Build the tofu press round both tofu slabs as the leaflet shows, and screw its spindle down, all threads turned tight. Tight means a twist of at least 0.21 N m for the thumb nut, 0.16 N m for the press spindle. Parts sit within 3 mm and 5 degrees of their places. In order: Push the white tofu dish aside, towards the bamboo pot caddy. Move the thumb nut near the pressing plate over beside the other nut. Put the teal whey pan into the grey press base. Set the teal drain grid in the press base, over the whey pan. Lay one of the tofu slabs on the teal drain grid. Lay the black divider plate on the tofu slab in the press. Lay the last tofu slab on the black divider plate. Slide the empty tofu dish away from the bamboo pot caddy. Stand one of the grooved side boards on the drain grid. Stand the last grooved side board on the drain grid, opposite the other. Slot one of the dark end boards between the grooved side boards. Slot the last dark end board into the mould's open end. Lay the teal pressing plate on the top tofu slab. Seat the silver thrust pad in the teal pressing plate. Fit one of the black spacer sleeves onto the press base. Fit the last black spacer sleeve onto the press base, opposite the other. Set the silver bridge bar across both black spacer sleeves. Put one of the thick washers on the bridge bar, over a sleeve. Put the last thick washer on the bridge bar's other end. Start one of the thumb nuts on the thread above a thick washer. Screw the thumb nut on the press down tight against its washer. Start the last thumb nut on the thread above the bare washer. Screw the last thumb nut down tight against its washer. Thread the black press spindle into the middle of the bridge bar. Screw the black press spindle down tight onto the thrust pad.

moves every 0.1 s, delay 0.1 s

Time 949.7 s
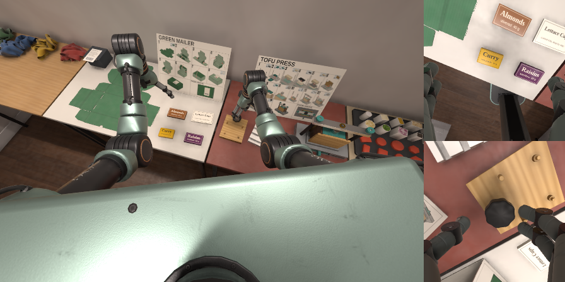C567 R538679368497600499441497419058t500462646i512536647m488537647e551613289 L438641363500600500599500511126t500575645i512426647m488426647e444605287

R493502498502472496500
R499501499501482497500
R501500499500491499500
R501499499500496500500
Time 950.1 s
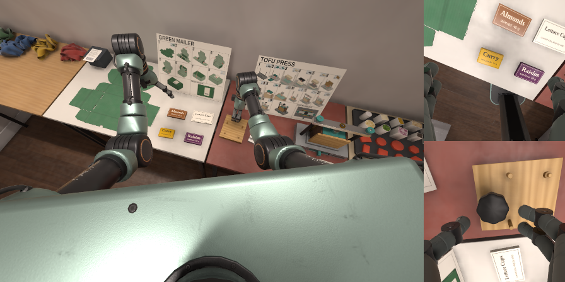C567 R536680368501600500468500405058t500462646i512536647m488537647e548613289 L438641363500600500599500511126t500575645i512426647m488426647e444605287

hold
hold
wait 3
R501500499
hold
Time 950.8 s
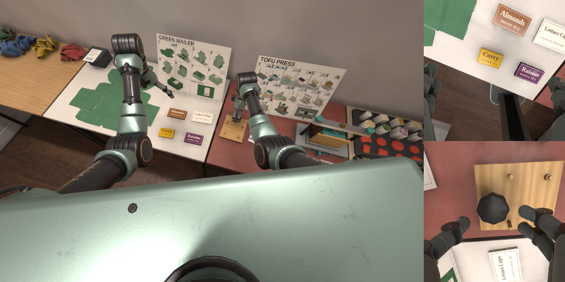C567 R536680368501600500469500405058t500462646i512536647m488537647e548613289 L438641363500600500599500511126t500575645i512426647m488426647e444605287

R501499499
hold
hold
R501504500
R501510500500501500500
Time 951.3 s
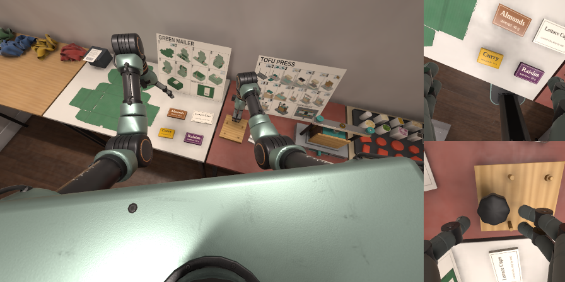C567 R537681368501600500469500405058t500462646i512536647m488537647e548613289 L438641363500600500599500511126t500575645i512426647m488426647e444605287

R501515500
R501518500
R501515499
R500509499
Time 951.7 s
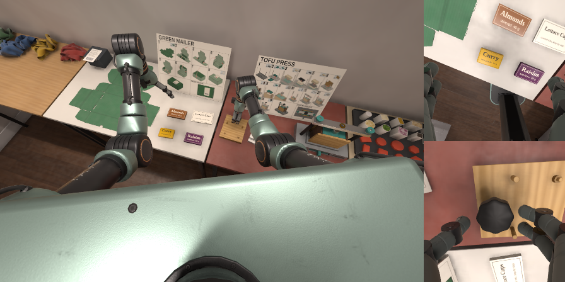C567 R537688368501600500468500405058t500462646i512536647m488537647e549611292 L438641363500600500599500511126t500575645i512426647m488426647e444605287

R500503499
R500500498
hold
hold
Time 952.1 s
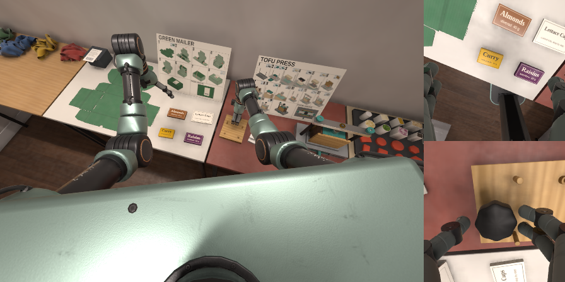C567 R537690368501600500468500405058t500462646i512536647m488537647e549611292 L438641363500600500599500511126t500575645i512426647m488426647e444605287

Rt500504500i500496500m500495500
Rt500505500i500495500
R500499499t500505500i500495500m500494500
Rt500505500i500495500m500494500
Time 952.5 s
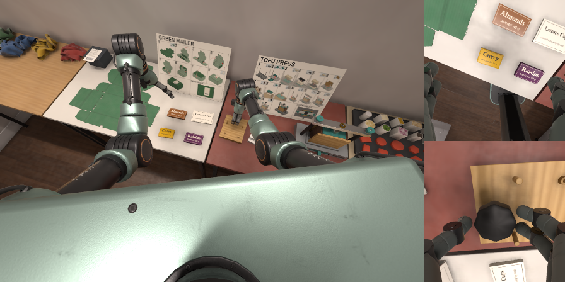C567 R537690368501600500468500405050t500466646i512533647m488532647e549611292 L438641363500600500599500511126t500575645i512426647m488426647e444605287

Rt500506500i500495500m500494500
Rt500506500i500495500m500494500
Rt500506499i500495500m500498499
Rt500504499i500498500m500497499
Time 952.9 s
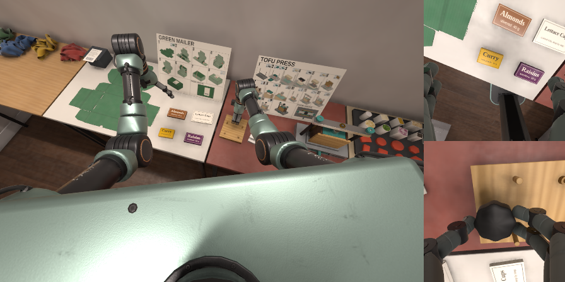C567 R537690368501600500468500405042t500470646i512529647m488529647e549611292 L438641363500600500599500511126t500575645i512426647m488426647e444605287

Rt500510497i500494498m500492497
Rt500515495i500489497m500486496
Rt500517494i500487496m500485496
Rt500517495
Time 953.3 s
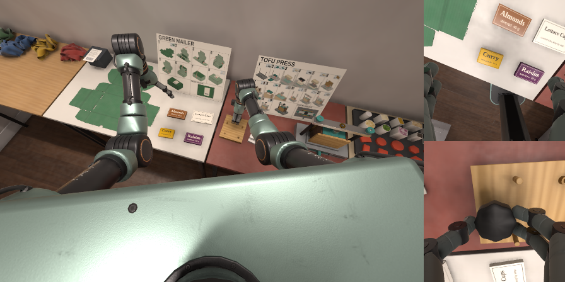C567 R537690368501600500468500405040t500471645i512528646m488528646e549611292 L438641363500600500599500511126t500575645i512426647m488426647e444605287

Ri500487497
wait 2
R500491499
R501482499
R505475498500500504500
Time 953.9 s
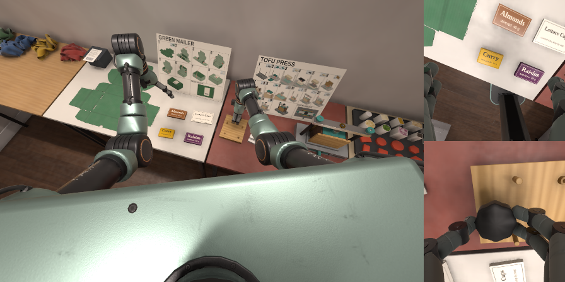C567 R537688368501600500468500405039t500472645i512528646m488528646e549612291 L438641363500600500599500511126t500575645i512426647m488426647e444605287

R513474496499499507500
R532479491499498506500
R551486488500498504500
R559491485501498501500
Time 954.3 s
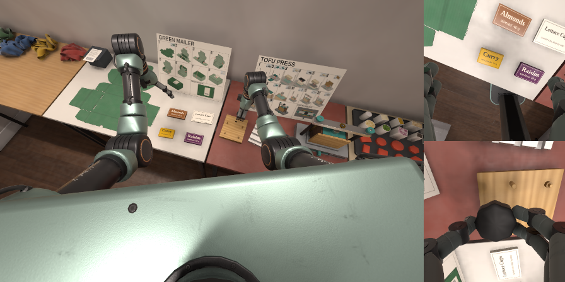C567 R547679366494600499469498405039t500472645i512528646m488528646e561616286 L439641363500600500599500511126t500575645i512426647m488426647e445605287

R560492484503498500500
R558491482505496499500
R557488481507494499500
R554483479507493499500
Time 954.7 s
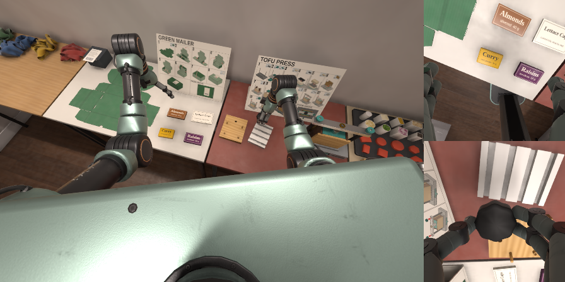C567 R572675359494600505474503403039t500472645i512528646m488528646e582618275 L438641363500600500599500511126t500575645i512426647m488426647e444605287

R553479477505492498500
R550474475503491497500
R545469474500491496500
R543465473496492495500
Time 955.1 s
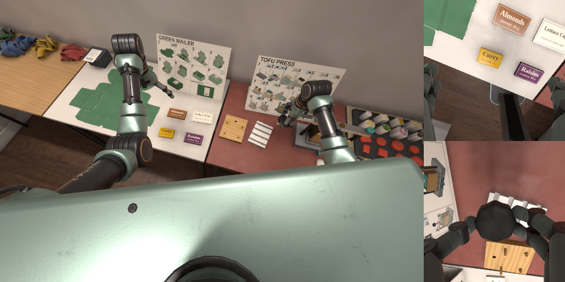C567 R595665350497599511487511401039t500472645i512528646m488528646e607609263 L438641363500600500599500511126t500575645i512426647m488426647e444605287

R540464473493493495500
R540463473491495495500
R541463476491498495500
R546465482491503496500
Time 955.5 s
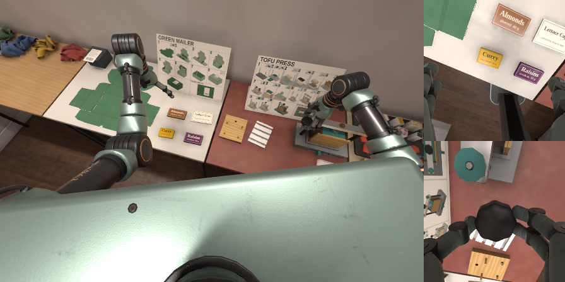C567 R613650339503600501497501400039t500472645i512528646m488528646e626589259 L438641363500600500599500511126t500575645i512426647m488426647e444605287

R551469490493508498500
R556478500498515501500
R556488507503520502500
R546496509506521502500
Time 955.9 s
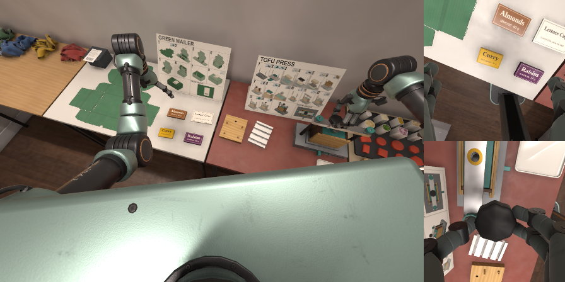C567 R636640337504600494481495402039t500472645i512528646m488528646e634573261 L438641364500600500599500511126t500575645i512426647m488426647e444605287

R533502506506518502500
R516504502504512501500
R504504500501507500500
R499502499
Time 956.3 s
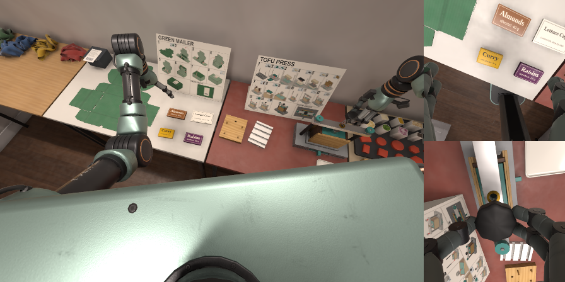C567 R648641340500600500459500409039t500472645i512528646m488528646e633573262 L438641363500600500599500511126t500575645i512426647m488426647e443605287

hold
R498498498501500500500
hold
hold
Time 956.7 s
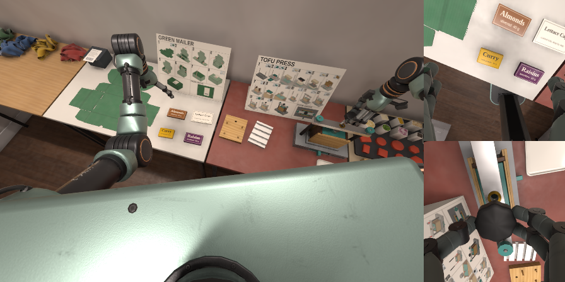C567 R648642340500600500457500410039t500472645i512528646m488528646e634573261 L438641363500600500599500511126t500575645i512426647m488426647e444605287

hold
hold
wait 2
R498498497
hold
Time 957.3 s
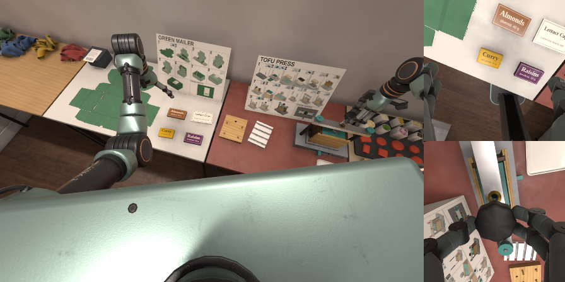C567 R648642340500600500457500410039t500472645i512528646m488528646e634573261 L438641363500600500599500511126t500575645i512426647m488426647e444605287

hold
hold
R500498498
R502498497
R503498496
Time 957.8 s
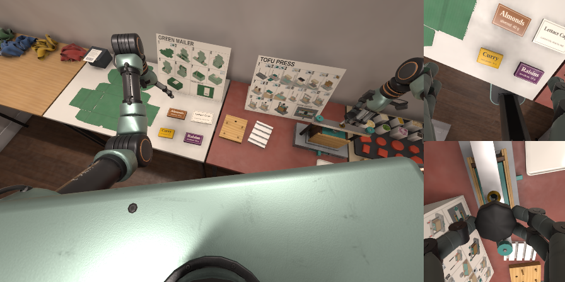C567 R648642340500600500457500410039t500472645i512528646m488528646e634572261 L438641363500600500599500511126t500575645i512426647m488426647e443605287

R504499496
R503499496
R503500496
R503501497
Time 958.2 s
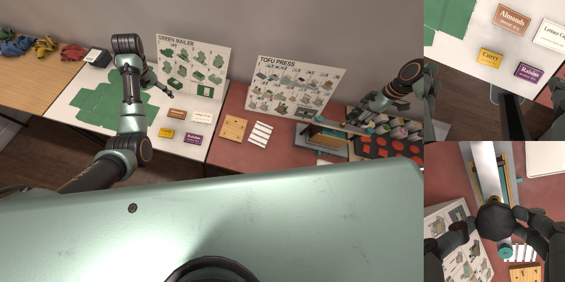C567 R650642339500600500457500410039t500472645i512528646m488528646e634571261 L438641363500600500599500511126t500575645i512426647m488426647e443605287

R500503497
R499503498
R499503498
R498503498
